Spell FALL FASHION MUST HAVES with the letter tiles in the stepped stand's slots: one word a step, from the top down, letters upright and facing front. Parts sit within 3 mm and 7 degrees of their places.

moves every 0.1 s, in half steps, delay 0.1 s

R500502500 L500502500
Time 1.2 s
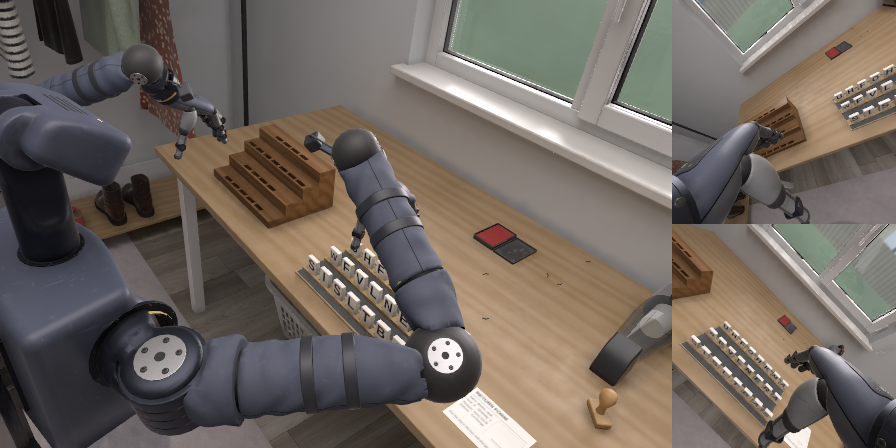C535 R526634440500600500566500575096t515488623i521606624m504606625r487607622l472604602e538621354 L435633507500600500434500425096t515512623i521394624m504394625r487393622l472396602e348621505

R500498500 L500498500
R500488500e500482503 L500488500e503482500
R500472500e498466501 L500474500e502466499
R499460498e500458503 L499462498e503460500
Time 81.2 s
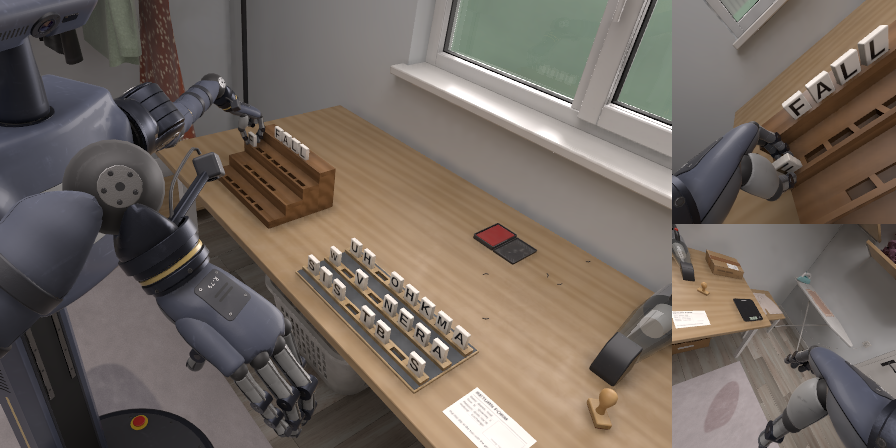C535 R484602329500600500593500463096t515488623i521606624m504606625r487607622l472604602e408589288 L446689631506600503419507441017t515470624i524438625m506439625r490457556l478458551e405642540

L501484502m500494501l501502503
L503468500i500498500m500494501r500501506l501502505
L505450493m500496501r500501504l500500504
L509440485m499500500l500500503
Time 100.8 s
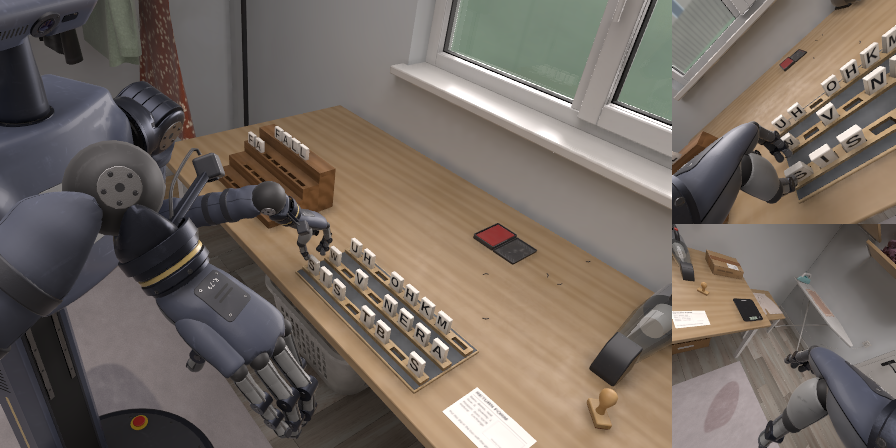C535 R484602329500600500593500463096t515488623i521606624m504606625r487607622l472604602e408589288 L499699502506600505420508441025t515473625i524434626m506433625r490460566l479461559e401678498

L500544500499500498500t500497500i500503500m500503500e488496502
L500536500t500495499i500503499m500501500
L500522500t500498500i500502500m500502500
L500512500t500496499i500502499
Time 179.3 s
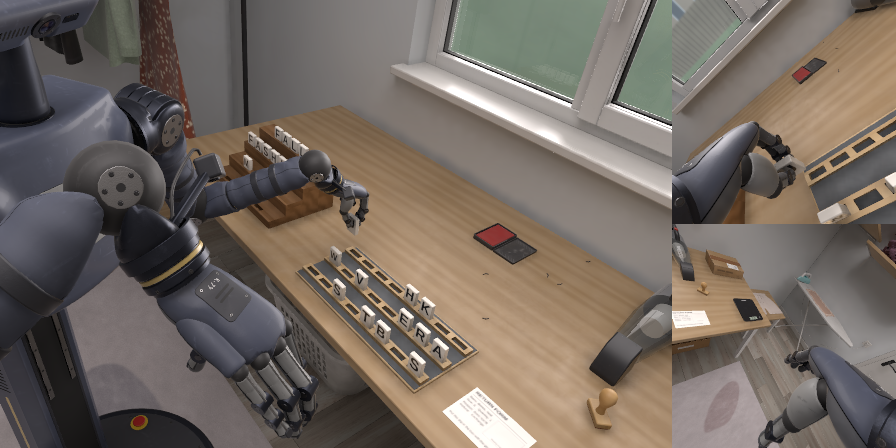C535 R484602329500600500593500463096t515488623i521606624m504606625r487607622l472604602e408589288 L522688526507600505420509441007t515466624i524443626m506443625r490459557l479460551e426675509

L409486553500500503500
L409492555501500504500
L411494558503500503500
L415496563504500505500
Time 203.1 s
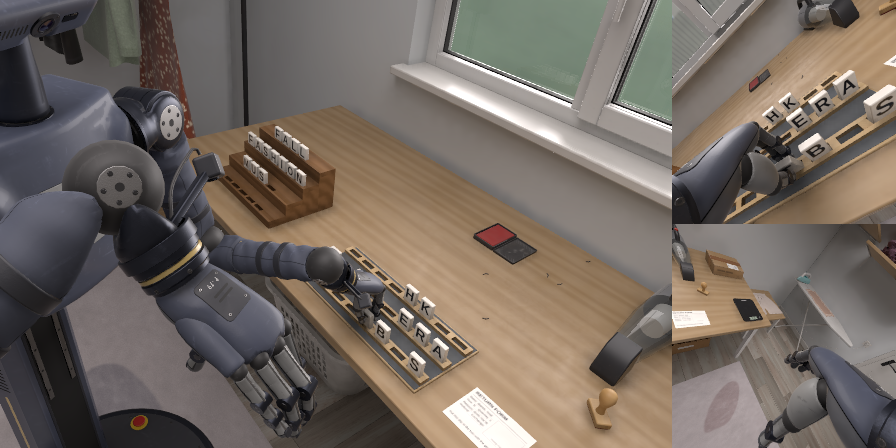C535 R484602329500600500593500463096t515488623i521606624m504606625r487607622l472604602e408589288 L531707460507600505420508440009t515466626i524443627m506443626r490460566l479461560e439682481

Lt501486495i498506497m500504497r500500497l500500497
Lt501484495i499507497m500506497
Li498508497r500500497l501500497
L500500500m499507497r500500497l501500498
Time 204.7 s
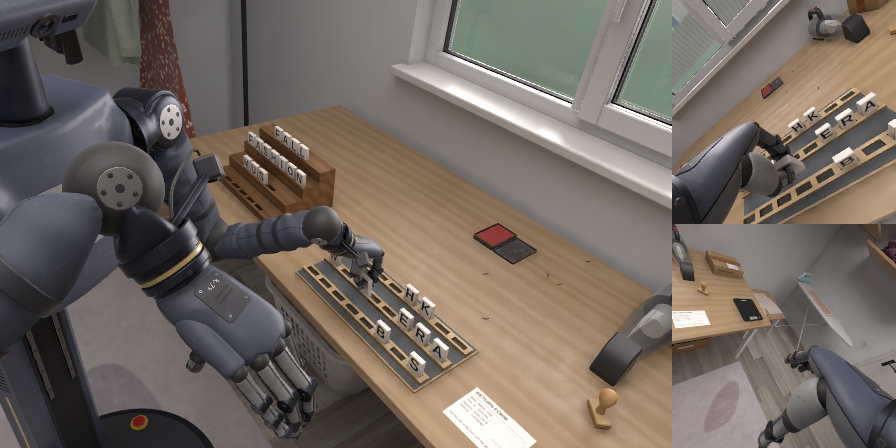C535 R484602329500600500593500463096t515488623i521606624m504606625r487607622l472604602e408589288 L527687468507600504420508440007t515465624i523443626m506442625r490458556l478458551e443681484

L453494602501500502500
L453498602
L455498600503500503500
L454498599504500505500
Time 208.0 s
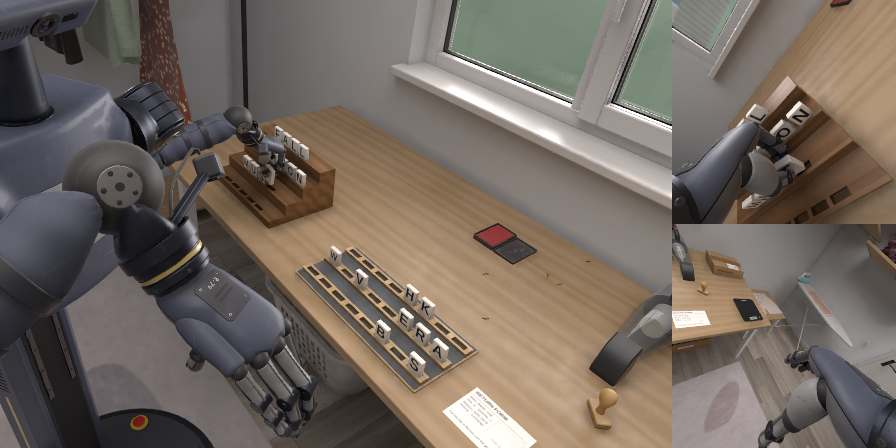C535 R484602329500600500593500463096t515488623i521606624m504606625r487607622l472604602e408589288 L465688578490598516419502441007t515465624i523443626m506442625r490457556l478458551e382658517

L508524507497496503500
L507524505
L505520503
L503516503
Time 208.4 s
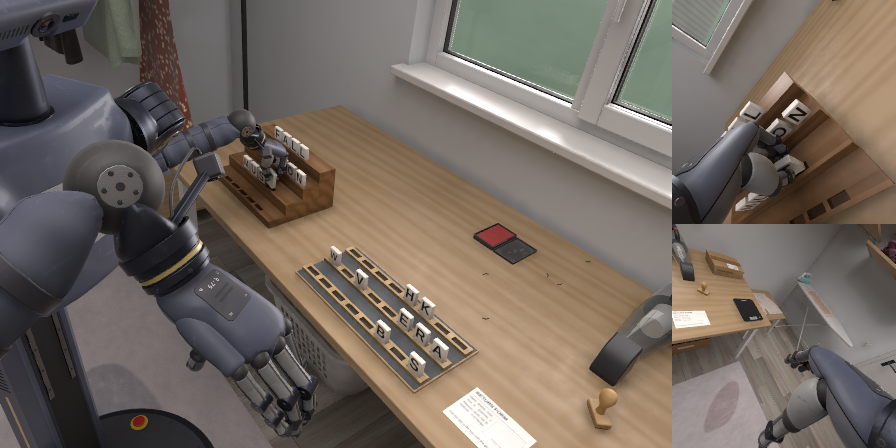C535 R484602329500600500593500463096t515488623i521606624m504606625r487607622l472604602e408589288 L466692579489598515420500440007t515465624i523443626m506442625r490457556l478458551e384659518

L501510502
L502508499
L502510499
L500510500496500498500
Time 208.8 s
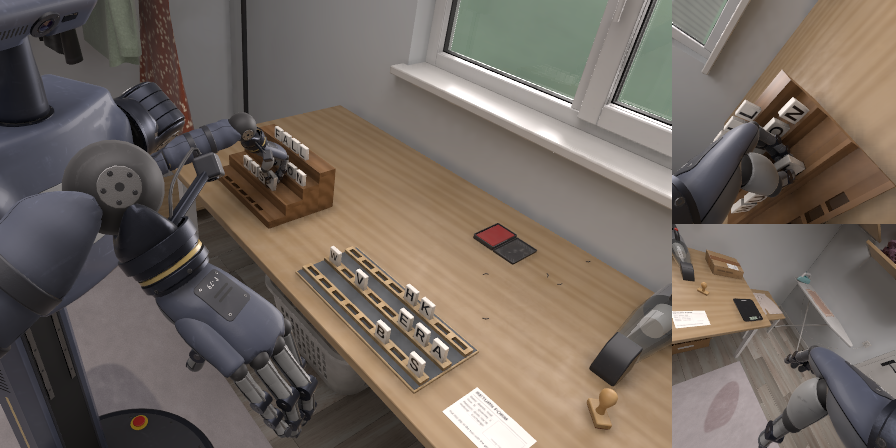C535 R484602329500600500593500463096t515488623i521606624m504606625r487607622l472604602e408589288 L467694579489598515420500440007t515465624i523443626m506442625r490457556l478458551e385660517

L497512503492500493500
L495512507486500488500
L493514508482500487500
L493514508484500487500
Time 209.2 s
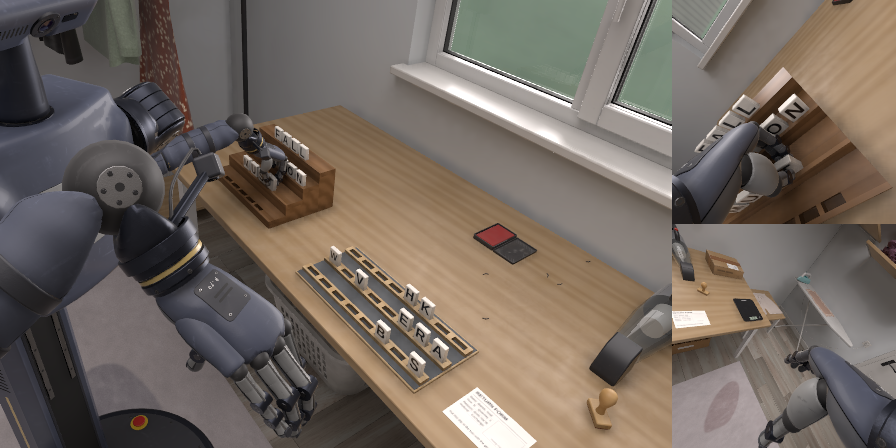C535 R484602329500600500593500463096t515488623i521606624m504606625r487607622l472604602e408589288 L466696580495600507420500439007t515465624i523443626m506442625r490457556l478458551e385660517

L495512507488500489500
L498508504493500495500
hold
hold
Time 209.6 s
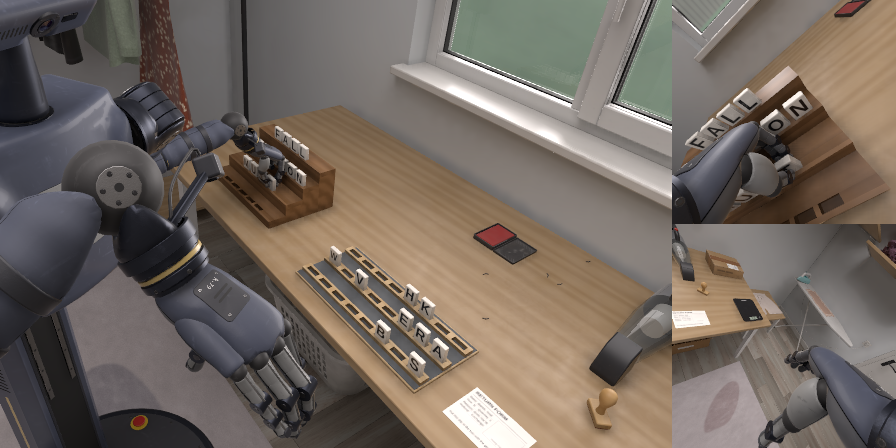C535 R484602329500600500593500463096t515488623i521606624m504606625r487607622l472604602e408589288 L466698581501600500420500440007t515465624i523443626m506442625r490457556l478458551e385660517

hold
Lt501493498i500504499m500503499
Lt500499500i500499500m500500501
Lt500501500i500498500m500498500
Lt500503500i499497500m500497500
L500504500t500504500i500496500m500496500
Lt500504500i500495500m500494500r500501502l500501501
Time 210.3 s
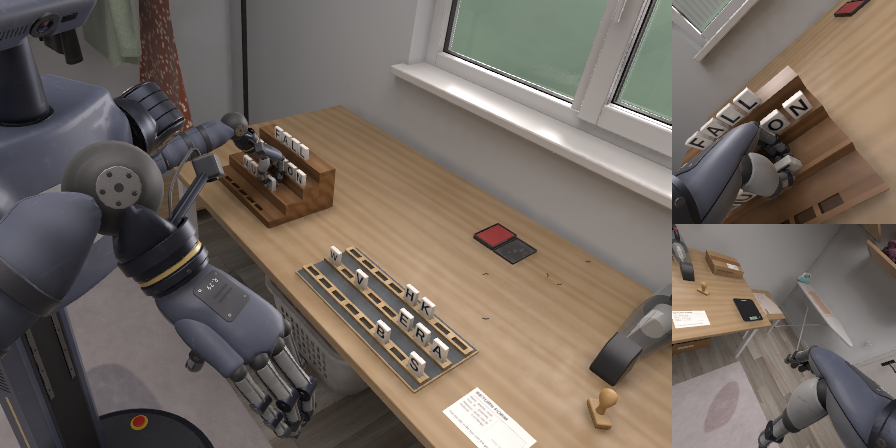C535 R484602329500600500593500463096t515488623i521606624m504606625r487607622l472604602e408589288 L466698581501600500420500440012t515468625i523440626m506441625r490457556l478458551e385660517

Lt500502500m500493500r500504503l500500503
Lr500501505l500501503
Lm500492502r500501503l501502506
Lm500492502r500499505
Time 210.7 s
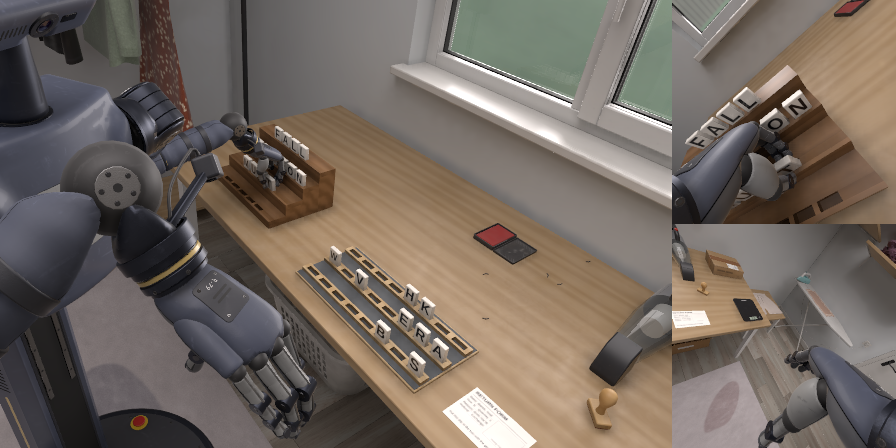C535 R484602329500600500593500463096t515488623i521606624m504606625r487607622l472604602e408589288 L465698580501600500420500440018t515470625i523436626m506440624r490459560l478459554e385660516

L504496505t500502500i500499500m500489502l500500503
L505480503m500488502r500499503l500500502
L506460501r500500502
L509442495m501492501
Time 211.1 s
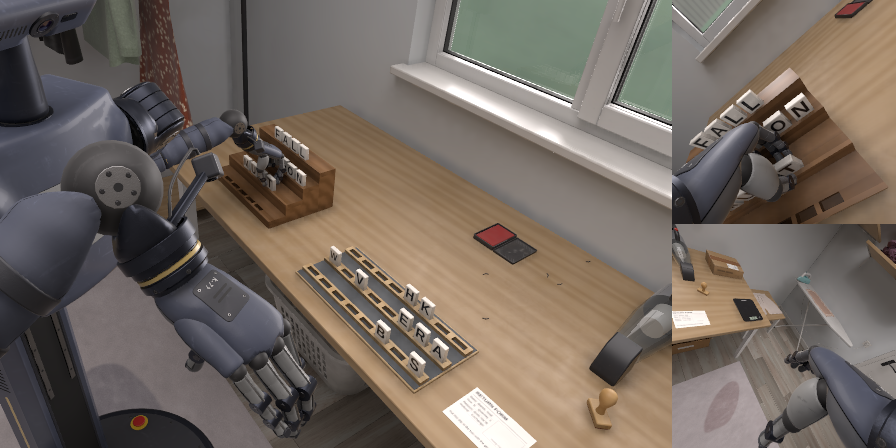C535 R484602329500600500593500463096t515488623i521606624m504606625r487607622l472604602e408589288 L465695580501600499420500439023t515472625i523435626m506433625r490459564l478460559e384660517

L518440478
L531456449m501499500r500501501
L542478428500500500500t500501500i500498500m500504500
L549492414m499505500
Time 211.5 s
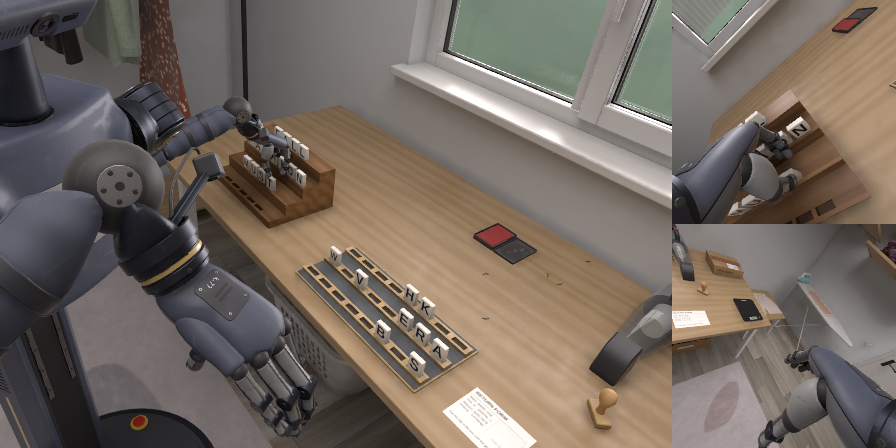C535 R484602329500600500593500463096t515488623i521606624m504606625r487607622l472604602e408589288 L470684573501600500420500440026t515472625i523435626m507428626r490459565l478461559e384658519

L554500408m499504500
L557504405502500499500
L560504408
L562506412500502497500
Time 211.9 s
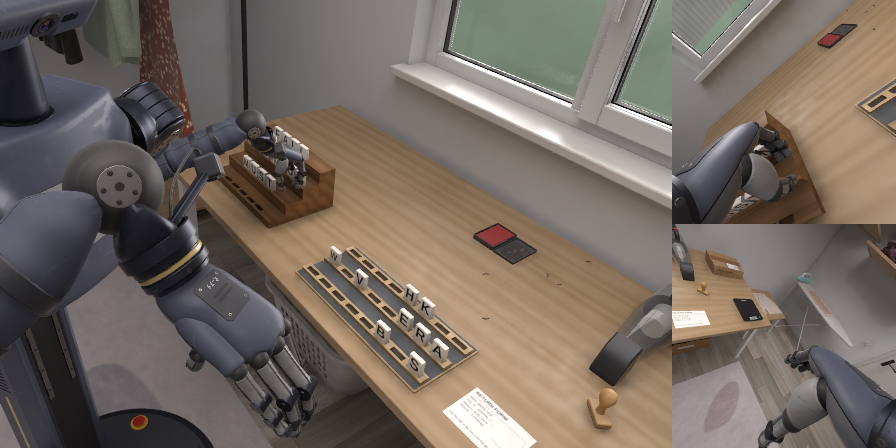C535 R484602329500600500593500463096t515488623i521606624m504606625r487607622l472604602e408589288 L482684553501600501421502439025t514473625i523433626m506433626r490460566l478461559e388663516

L568506415e552520504
L573508418502500499500e563520508
L578508422502500499500
L580510423
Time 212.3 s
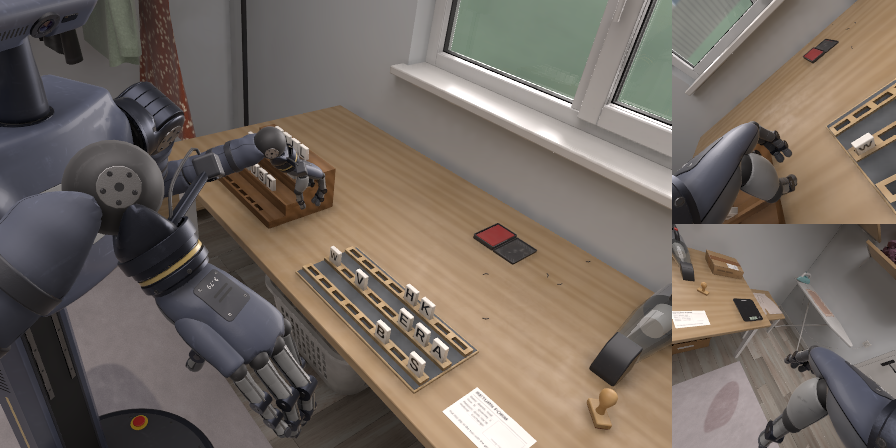C535 R484602329500600500593500463096t515488623i521606624m504606625r487607622l472604602e408589288 L497685535503600502420503440025t514473625i523433626m506433626r490460566l478461559e399668516

L579510426500502497500
L581510428
L582510429503500497500
L582512429
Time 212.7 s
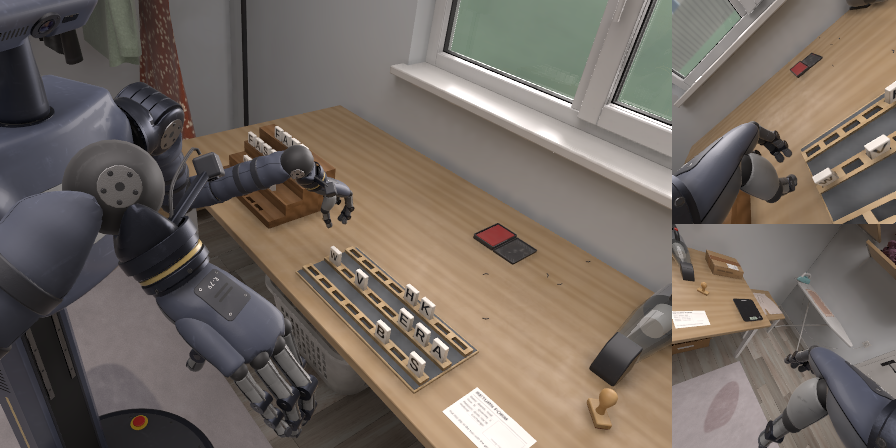C535 R484602329500600500593500463096t515488623i521606624m504606625r487607622l472604602e408589288 L514686519504600503420505440025t514473625i523433626m506433626r490460566l478461559e417672514

L583510428500500497500
L583510428500502497500
L582510429e585498465
L582512429500500497500e584496461
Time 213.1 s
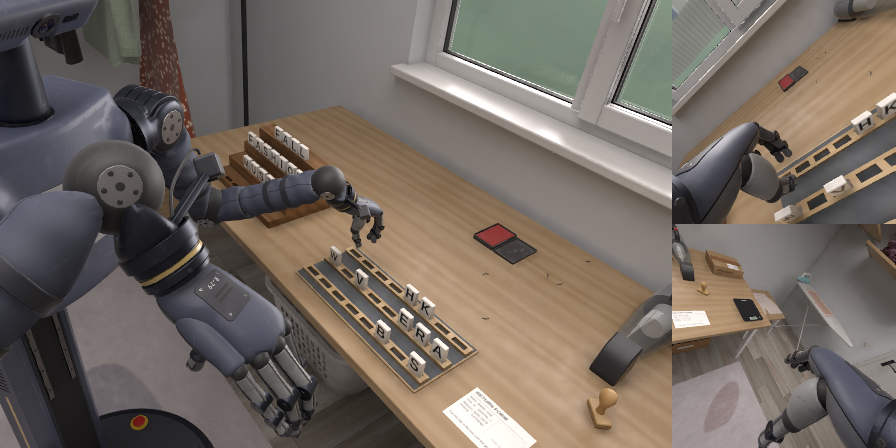C535 R484602329500600500593500463096t515488623i521606624m504606625r487607622l472604602e408589288 L532688503505600504420507441025t514473625i523433626m506433626r490460566l478461559e436674508

L582510429500500497500
L581512428
L576512434
L563518444
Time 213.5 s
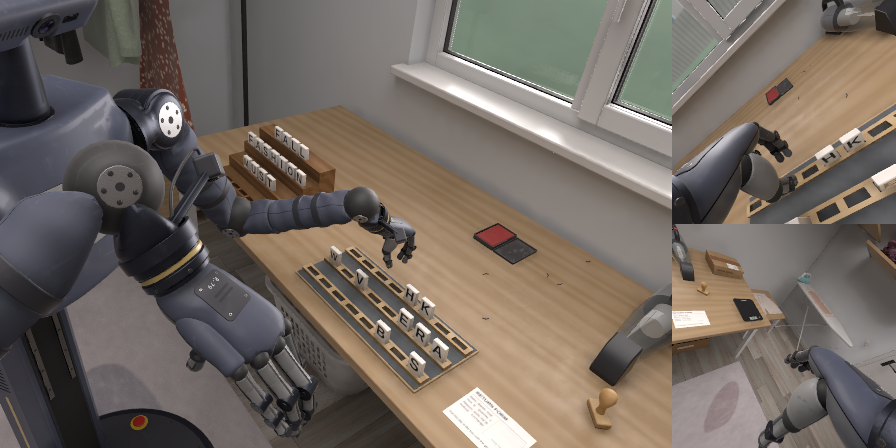C535 R484602329500600500593500463096t515488623i521606624m504606625r487607622l472604602e408589288 L550690487506600505420507441025t514473625i523433626m506433626r490460566l478461559e453673497

L543522461
L524524478
L511522491
L503520497
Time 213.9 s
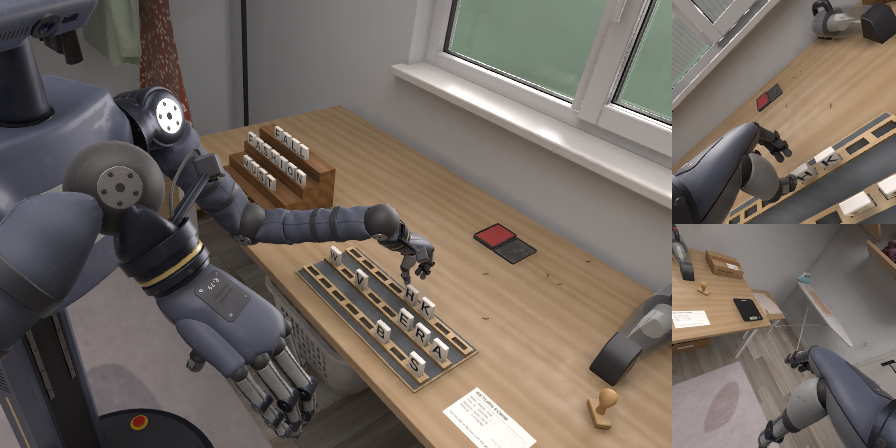C535 R484602329500600500593500463096t515488623i521606624m504606625r487607622l472604602e408589288 L558694480506600505420507441025t514473625i523433626m506433626r490460566l478461559e461672489

L500514500
L500508500
hold
hold
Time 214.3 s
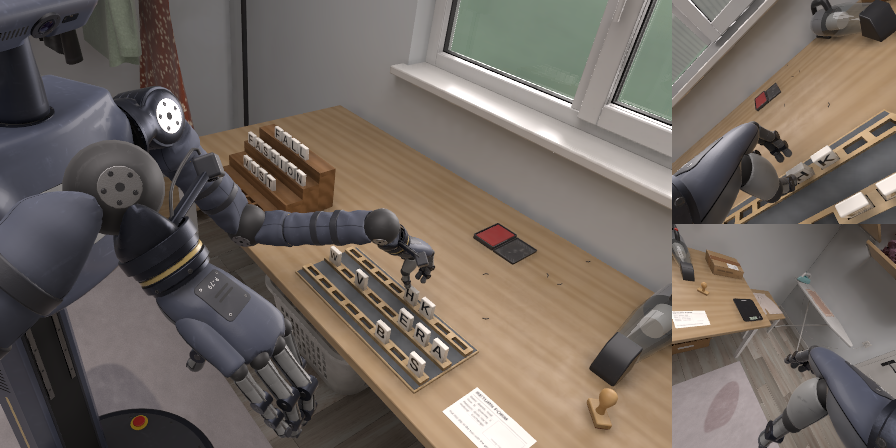C535 R484602329500600500593500463096t515488623i521606624m504606625r487607622l472604602e408589288 L558697480506600505420508441025t514473625i523433626m506433626r490460566l478461559e461672489

L500518500
L500534500
L498544501
L500542500502500499500t501499500i500502500m500502500
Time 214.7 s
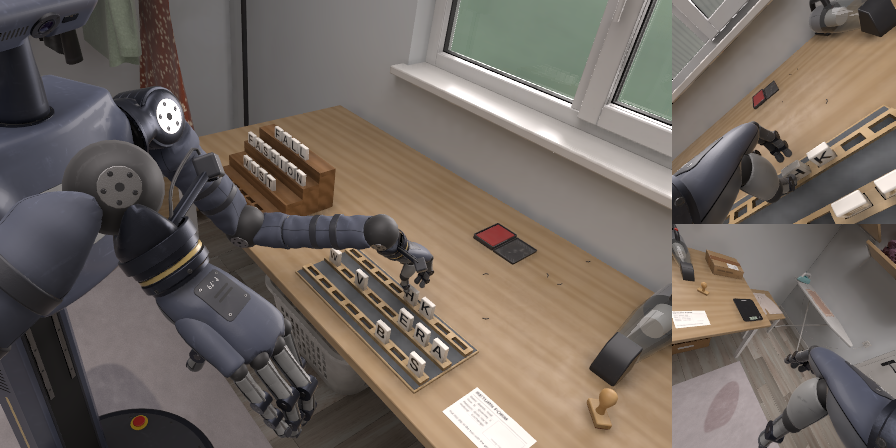C535 R484602329500600500593500463096t515488623i521606624m504606625r487607622l472604602e408589288 L558701480506600504420507441025t514473625i523433626m506433626r490460566l478461559e460673488

L500534500t501494499i500504499m500504499
L500522500t500498500i500503500
L500512500t500495499i500503499m500503499
L500506500t500501500i500501500m501500500
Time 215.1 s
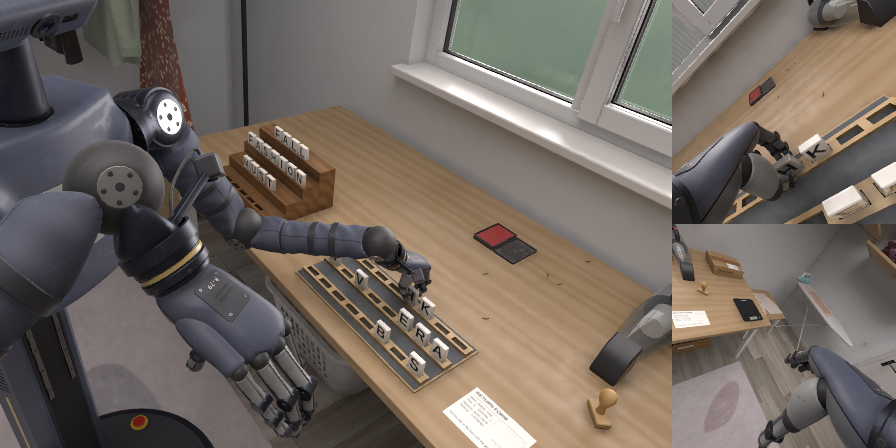C535 R484602329500600500593500463096t515488623i521606624m504606625r487607622l472604602e408589288 L558707480506600505420508441018t515470624i523436625m506436625r490460566l478461559e459674488

Lm500499500
Lt500498500i500503500m500503500
Li500504500m500505500
Lt500496500i500504500
Lt500497500i500504500m500505500
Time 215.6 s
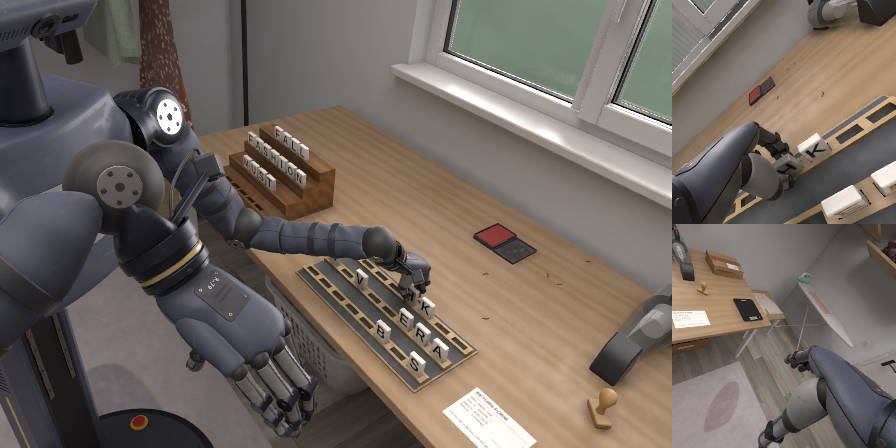C535 R484602329500600500593500463096t515488623i521606624m504606625r487607622l472604602e408589288 L558707480507600505420508441013t515467624i523439625m506439625r490460566l478461559e459674487

Lt500497500i500505500m500505500
Lt500501500i500501500m500501500
Lt500495498i500501499m500501498
Lt501488496i499503498m499503497r500500497l501500498
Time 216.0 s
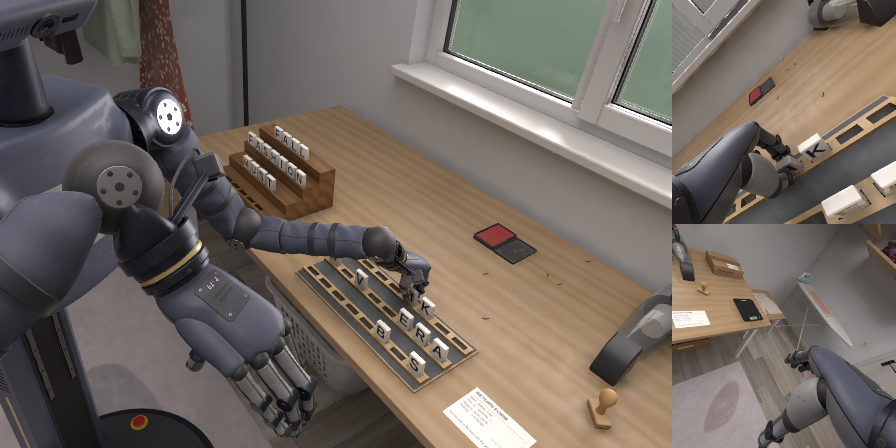C535 R484602329500600500593500463096t515488623i521606624m504606625r487607622l472604602e408589288 L558707480507600505420508441010t515467625i524443626m507443626r490460566l478461559e459674487

L500502500t501485495i499505498m499506497
L500498500i499506498r500500497l501499497
L500492500t501488496r500500497
L500488500r500500497l500500498
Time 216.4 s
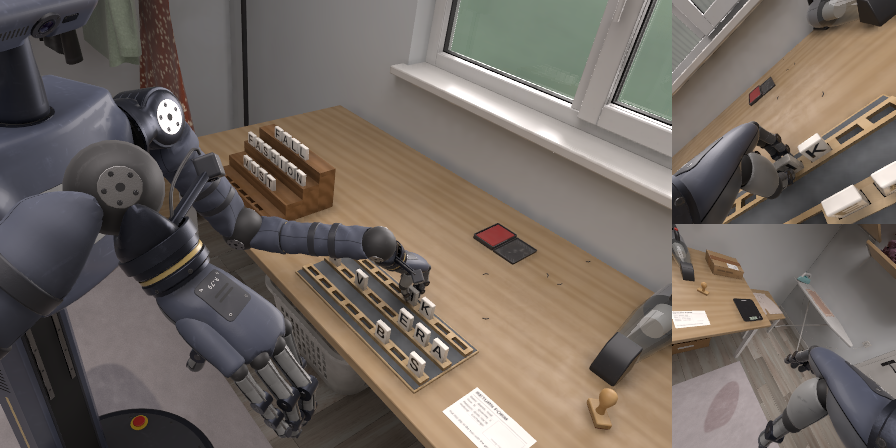C535 R484602329500600500593500463096t515488623i521606624m504606625r487607622l472604602e408589288 L558707480506600505420508441008t515465623i524442625m506442625r490460563l479460557e459674487

L500486500r500500497l500500498
L500480500r500500497l500500498
L501472502
L501456502r500499498l500499498e513488510
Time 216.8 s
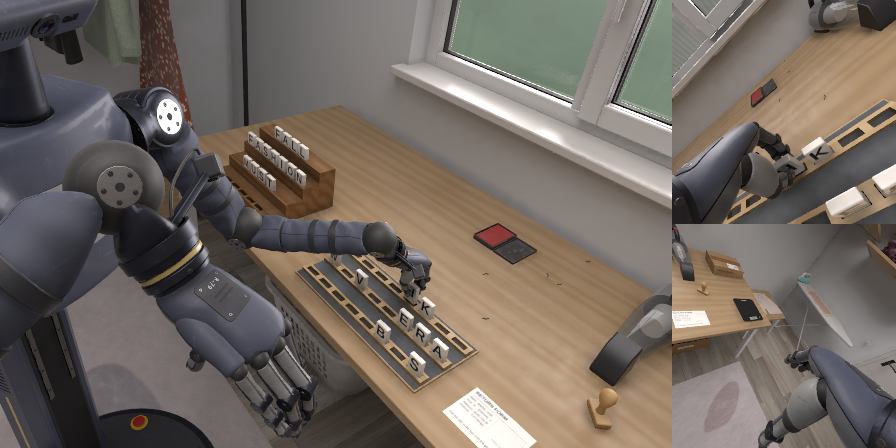C535 R484602329500600500593500463096t515488623i521606624m504606625r487607622l472604602e408589288 L558704480507600505420508441008t515465624i524442625m506442625r490460559l479460554e459674488

L497444503e516486513
L483440511
L466448522r499499499l500499498
L444466539
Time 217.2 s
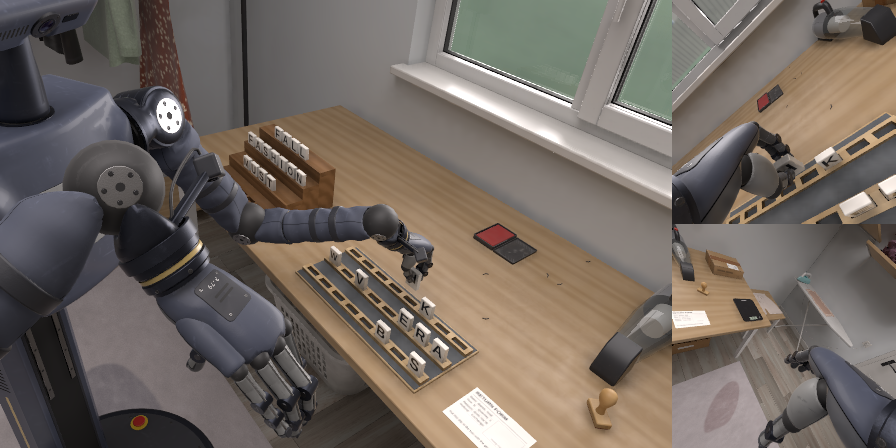C535 R484602329500600500593500463096t515488623i521606624m504606625r487607622l472604602e408589288 L557692481507600505420508441008t515465624i524442625m506442625r490459558l478459552e461672490

L424484553
L414496562i499507498r500499499
L409502563
L409506563
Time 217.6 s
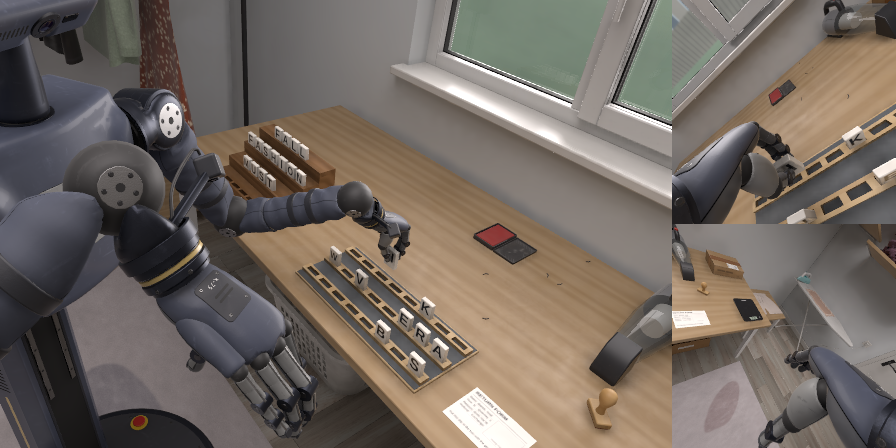C535 R484602329500600500593500463096t515488623i521606624m504606625r487607622l472604602e408589288 L542687492507600505420509441008t515465624i524442625m506442625r490458557l478458551e449674500

L411506561e411498548
L411506561503500503500e410492544
L412508563e408488535
L411508561501500504500e407486528
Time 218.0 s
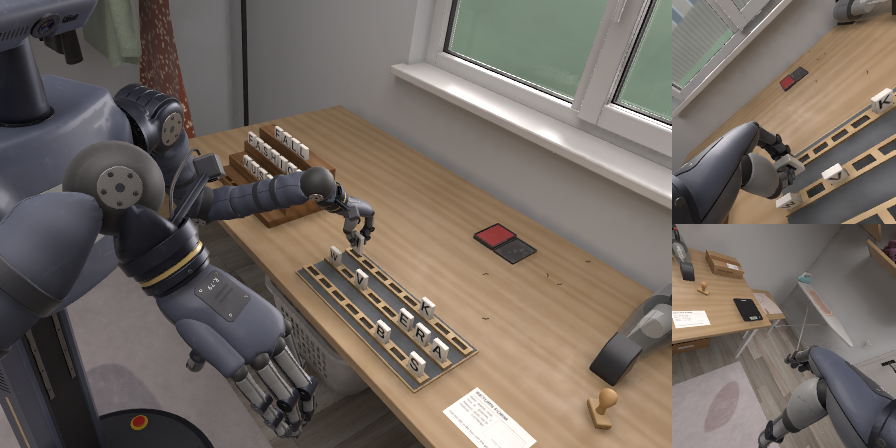C535 R484602329500600500593500463096t515488623i521606624m504606625r487607622l472604602e408589288 L523687505507600506420509441007t515465624i524443625m506442625r490458556l478458550e428674510

L411506561502500506500e405482522
L411506561504500505500e404476515
L411506561504498505500e403472511
L412506563504498505500
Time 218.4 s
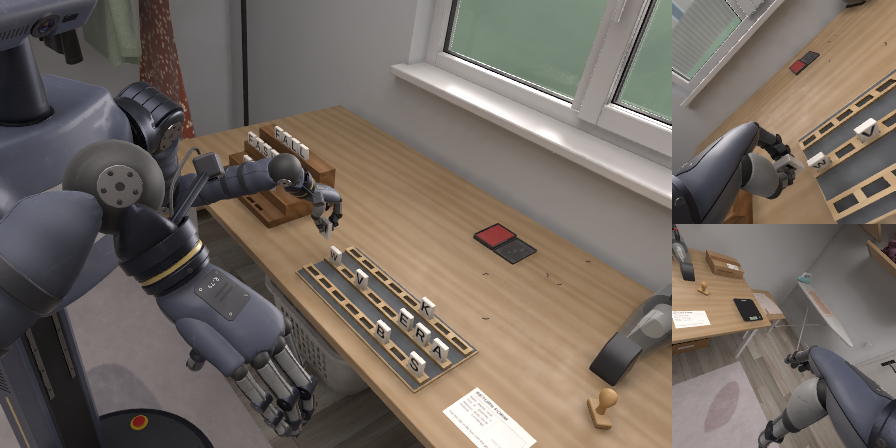C535 R484602329500600500593500463096t515488623i521606624m504606625r487607622l472604602e408589288 L503688519504600507419507441007t515465624i524443625m506442625r490458556l478458550e407671514

L413506564504500505500
L416506568505500506500
L419506572505500506500
L425506576504500505500
